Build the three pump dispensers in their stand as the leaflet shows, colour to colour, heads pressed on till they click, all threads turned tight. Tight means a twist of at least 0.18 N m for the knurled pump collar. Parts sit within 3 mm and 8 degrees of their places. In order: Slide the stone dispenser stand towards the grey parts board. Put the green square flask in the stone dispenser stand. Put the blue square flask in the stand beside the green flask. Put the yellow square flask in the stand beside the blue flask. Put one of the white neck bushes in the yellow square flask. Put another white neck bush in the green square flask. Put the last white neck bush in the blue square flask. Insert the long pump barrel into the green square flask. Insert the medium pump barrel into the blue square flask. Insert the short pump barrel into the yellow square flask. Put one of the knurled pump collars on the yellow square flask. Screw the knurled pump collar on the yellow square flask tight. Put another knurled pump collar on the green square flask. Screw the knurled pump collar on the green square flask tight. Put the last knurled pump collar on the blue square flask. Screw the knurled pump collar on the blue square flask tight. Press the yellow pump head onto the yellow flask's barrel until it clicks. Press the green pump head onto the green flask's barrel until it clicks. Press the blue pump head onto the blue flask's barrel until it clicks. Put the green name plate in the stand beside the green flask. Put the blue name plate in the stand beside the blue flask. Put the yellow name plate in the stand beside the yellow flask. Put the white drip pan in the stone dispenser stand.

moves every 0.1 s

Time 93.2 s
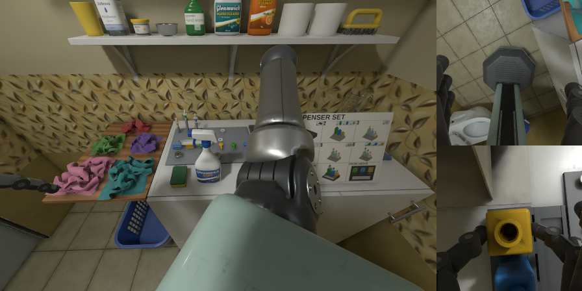C542 R579608399500586449400498496044t500468645i523578645m500530646r477578645e542527363 L402567275500600499550500587126t500576645i523426647m500426647r477426647e414486199 E439542

R500499498
hold
R500499498
R500501499
R499503499
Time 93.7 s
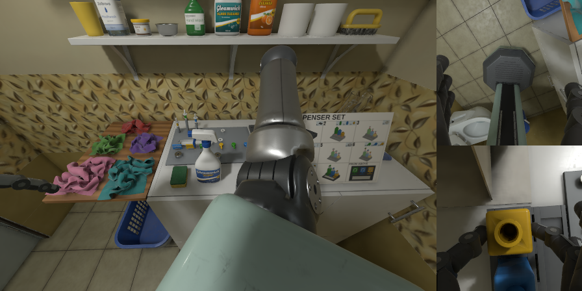C542 R579609399500586449400498496044t500468645i523578645m500530646r477578645e542527363 L402567275500600499550500587126t500576645i523426647m500426647r477426647e414486199 E439542

R498504499
R499504499
R500504499
R500503498
R500501498
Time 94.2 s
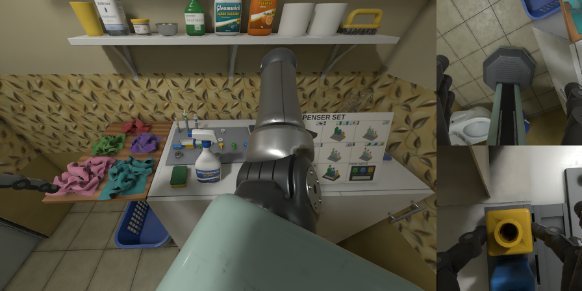C542 R578611399501586449400498496044t500468645i523578645m500530646r477578645e543528363 L402567275500600499550500587126t500576645i523426647m500426647r477426647e414486199 E439542

R500501498
R500501498
R500501498
R501501498
R501501498
